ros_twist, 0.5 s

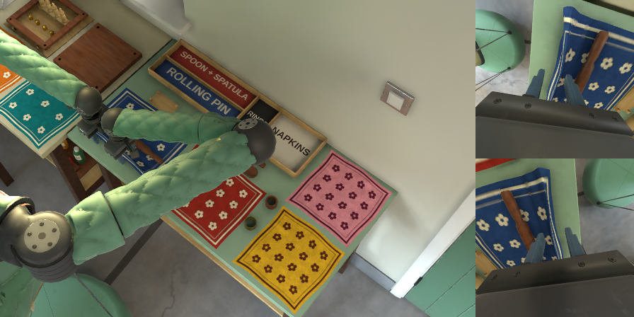R 546 -89 53, 0 0 -100, -97 26 0, 40. L 577 26 52, 0 0 -100, 96 -26 0, 39. Base. Camera -161 -813 1809, 43 19 -88, 42 -91 0

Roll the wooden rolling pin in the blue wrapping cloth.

right_twist: {linear: {x: 0.001, y: -0.001, z: -0.007}, angular: {x: -0.01, y: -0.01, z: 0.00}}
right_gripper: {position: 0.037}
left_twist: {linear: {x: 0.004, y: 0.000, z: -0.007}, angular: {x: 0.00, y: 0.00, z: 0.00}}
left_gripper: {position: 0.039}
cmd_vel: {linear: {x: 0.000, y: 0.000}, angular: {z: 0.000}}
